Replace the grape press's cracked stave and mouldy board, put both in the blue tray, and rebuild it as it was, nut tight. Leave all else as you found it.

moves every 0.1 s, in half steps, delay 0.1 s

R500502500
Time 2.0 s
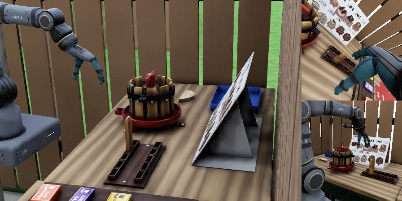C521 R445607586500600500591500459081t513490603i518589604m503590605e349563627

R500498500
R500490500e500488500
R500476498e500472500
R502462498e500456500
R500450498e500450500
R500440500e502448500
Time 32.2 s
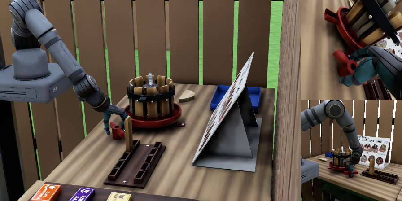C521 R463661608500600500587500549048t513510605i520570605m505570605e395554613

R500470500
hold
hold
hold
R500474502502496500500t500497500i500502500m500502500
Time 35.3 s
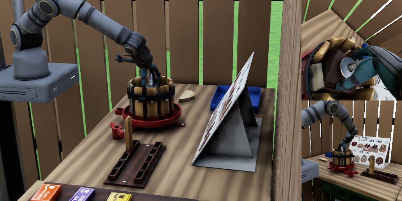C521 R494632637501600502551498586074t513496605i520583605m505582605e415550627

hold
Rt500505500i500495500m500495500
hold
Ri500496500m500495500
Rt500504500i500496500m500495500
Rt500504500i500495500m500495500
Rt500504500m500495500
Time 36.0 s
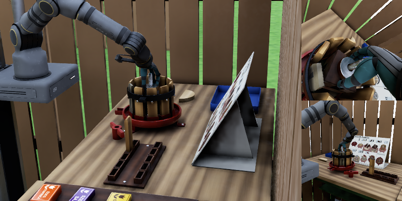C521 R494632637501600502551498586061t513502605i520576605m505576605e415550627

Rt500504500i500501500m500501500
Rt500504500
Rt500504500
Rt500504500
Rt500504500
Rt500504500
Rt500499500m500499500
Rt500505499i500497500m500496500
Rt501512499i499493501m500493500
Rt501516498i499492500m500492499
hold
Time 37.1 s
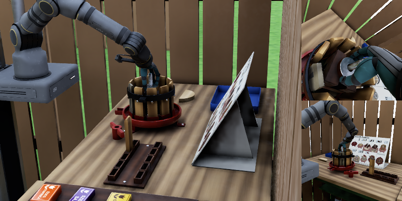C521 R494632637501600502551498586051t513511605i520574606m505574605e415550627

Rt501516498i500492500m500491499
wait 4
R500490500
R500468500
R500444500
R500430500
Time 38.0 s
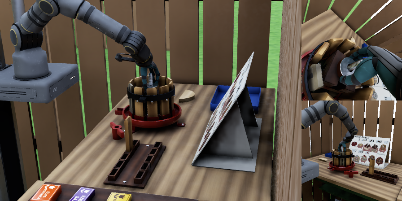C521 R494629637501600502551498586050t513511605i521573606m505574605e414548628

R500422500
R500418500
R492428499
R480450495
R455482493
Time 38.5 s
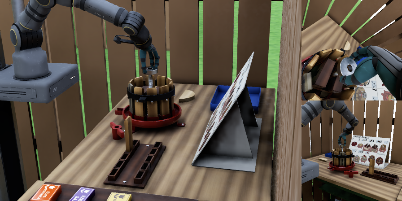C521 R493612637501600502551498586050t513511605i521573606m505574605e410541632

R427508487
R401524487
R385530484
R385542484
R391560484
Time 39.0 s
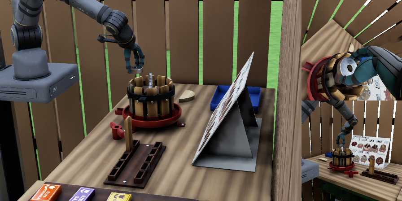C521 R475615635501600501552498586050t513511605i521573606m505574605e396533634

R409582485
R427602485
R445614488
R459622491
R471626494
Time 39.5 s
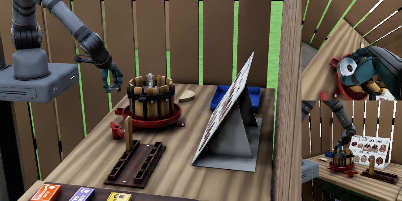C521 R457635631501600502552498586050t513511605i521573606m505573605e393537626

R482628495
R488618497
R492602499e527566458
R496578500
R500554500
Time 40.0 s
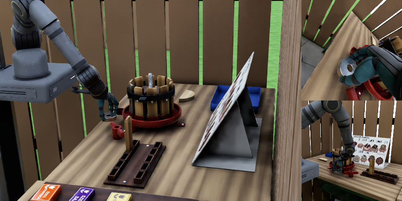C521 R453661631501600502551498586050t513511605i521573606m505573605e399552615

R500532500
R500516500
hold
hold
Rt500512499i498495500m501494500
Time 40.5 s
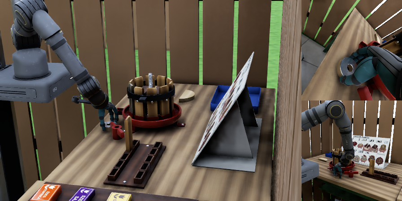C521 R453667631501600502551498586053t513509605i521575606m505575605e400556613

Rt500504500i499498500m500498500
Rt500499500i500501500m500501500
Rt500499500m500501500
Rt500498500i500502500m500502500
Rt500498500i500503500m500502500
R500504500t500493500i500506500m500505500
Rt500490500i500507500m500506500
Ri500504500m500503500
Ri499499500
Ri499498500
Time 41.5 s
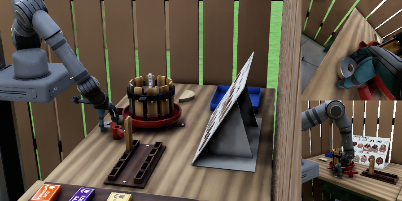C521 R453667631501600502551498586070t513499605i521582606m505581605e400556613

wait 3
R500498500
R500486500
R500474500
R500476500
hold
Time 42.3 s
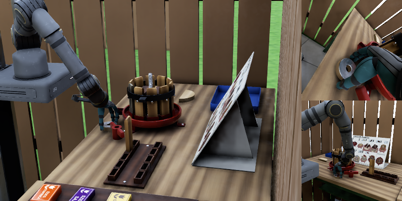C521 R453664631501600501552498586070t513498605i520580606m505581605e399553615

hold
hold
R486480503500494502500t500502500i500499500m500498500
R474456508498486502500t500507500i500493500m500492500
R477420518496482502500t500511500i500490500m500488500
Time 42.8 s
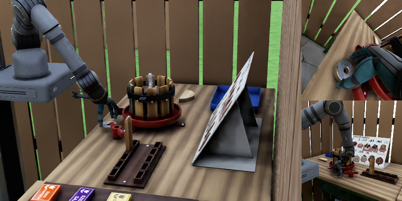C521 R451659631500600501549499587065t513501605i520578606m505578605e397549616

R496396530496482502500t500510500i500490500m500488500
R525386542498484502500t500510500i500490500m500495500
R548388549498486502500t500503500i500497500m500495500
R568396551498490500500t499503500i500496500
R582404552498492500500t500500499i500499500m500499500
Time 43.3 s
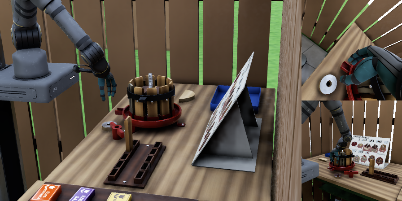C521 R457635640499600498538502592042t513512605i520567606m505566606e396534631

R592414554500492498500t500506499i500495499m500497499
R600424555500492498500t500500499i500499500m500499500
R606434556498494498500t500501500
R610444558498494498500i500501500
R615460560496496498500
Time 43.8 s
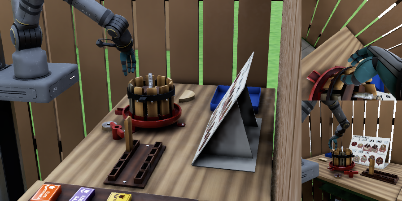C521 R479618652500600497533503594038t513514604i520564606m505564605e405534637

R617482560496496500500
R604518555496496500500
R586552546496496502500
R552580530494496502500
R525592516494494502500
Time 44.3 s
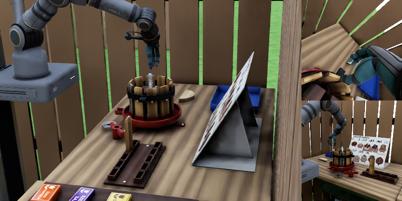C521 R500622663498600494529507595037t513514604i520564605m505564606e423547640

R506586504
R498572498
R498574496t499503501
R508506499502500500500i500502500m500502500
Rt500508501
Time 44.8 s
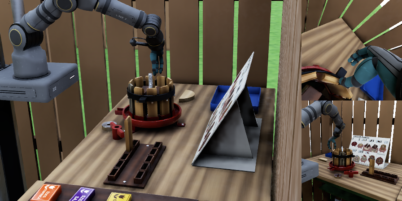C521 R501627664497599488528513595046t512506604i520565605m505565606e426549642

Rt500510501i500501500
Rt500508501
Rt500507500
R500508498
R498506498t499506499
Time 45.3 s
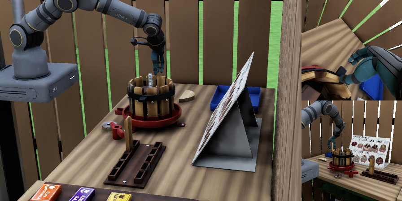C521 R502626664498599489528511595040t513513605i520566605m505566606e426549642

R498504498
R498502498
Rt500502500
Rt500501500
Rt500499500
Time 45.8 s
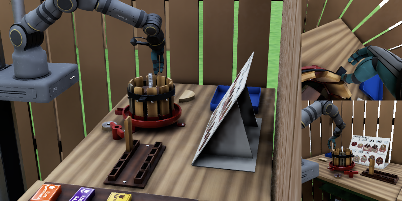C521 R502626664498599490528510595036t513517605i520566605m505566606e425549642

Rt500497500
Rt500496500
R500502498
R499500492502500500500
R499500488506498500500
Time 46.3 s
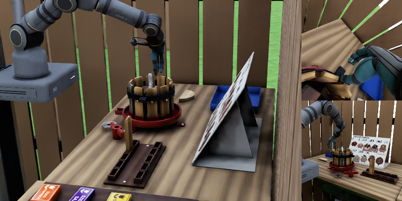C521 R502626664498600490528510596040t512513605i520566605m505566606e425549641

R499508488
R500520494
R502532498
R500538500
R500540500
